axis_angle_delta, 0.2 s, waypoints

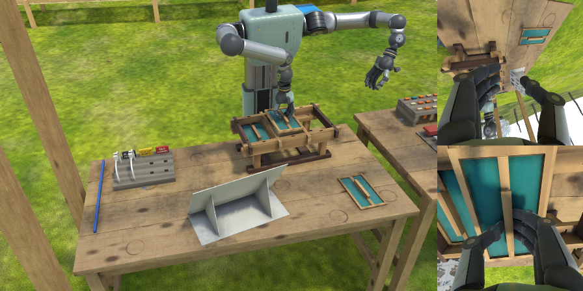R 376 -18 237, 0 3 -100, -5 100 3, 8, tips 0 -15 144, 23 10 146, 0 10 147, -23 10 146. L 454 406 381, 30 -49 -82, 95 8 29, 34, tips 0 27 145, 23 -25 146, 0 -25 147, -23 -25 147. Base. Camera 1926 -598 1251, -80 12 -59, 19 98 -6

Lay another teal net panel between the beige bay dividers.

right position: -0.2 0.2 -1.4; rotation: 0.97 0.09 0.21 2.3; gripper: 0.0; thumb: 0.0 2.6 -1.4; index: 0.0 -1.7 -0.8; middle: 0.0 -1.8 -0.9; ring: 0.0 -1.6 -0.7
left position: 0.0 0.0 0.0; gripper: 3.3; thumb: 0.0 0.0 0.0; index: 0.0 0.0 0.0; middle: 0.0 0.0 0.0; ring: 0.0 0.0 0.0
base: 0.0 0.1 0.0
